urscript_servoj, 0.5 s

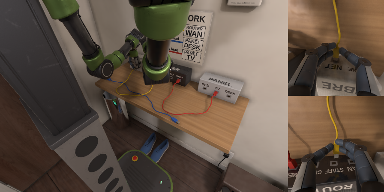R joints -46 28 66 -29 -113 -60, 469 134 870, -3 10 -99, -16 98 11, 6, tips 0 -13 143, 12 6 145, -12 14 146. L joints 12 6 96 -33 -98 -105, 482 350 869, -4 -13 -99, -7 99 -13, 8, tips 0 15 144, 12 -8 146, -12 -13 146. Torso joints 689. Base. Camera -143 -390 1419, 51 56 -65, 68 -73 -9
servoj([-0.8106, 0.4845, 1.1513, -0.5005, -1.9761, -1.0450]) # right
rq_move(242) # right
set_thumb([0.000, -0.013, 0.143]) # right
set_index([0.012, 0.006, 0.145]) # right
set_middle([-0.012, 0.014, 0.146]) # right
servoj([0.2074, 0.1110, 1.6828, -0.5767, -1.7145, -1.8363]) # left
rq_move(238) # left
set_thumb([0.000, 0.015, 0.144]) # left
set_index([0.012, -0.008, 0.146]) # left
set_middle([-0.012, -0.013, 0.146]) # left
set_torso([0.689])
set_base([0.000, 0.000, 0.0000])

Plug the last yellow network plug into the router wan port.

servoj([-0.8088, 0.4891, 1.1408, -0.4991, -1.9714, -1.0446]) # right
rq_move(255) # right
set_thumb([0.000, -0.003, 0.139]) # right
set_index([0.012, 0.000, 0.142]) # right
set_middle([-0.012, 0.004, 0.142]) # right
servoj([0.2011, 0.1673, 1.6078, -0.5722, -1.6789, -1.8513]) # left
rq_move(255) # left
set_thumb([0.000, 0.003, 0.140]) # left
set_index([0.012, 0.002, 0.142]) # left
set_middle([-0.012, -0.003, 0.142]) # left
set_base([0.000, 0.000, -0.0001])
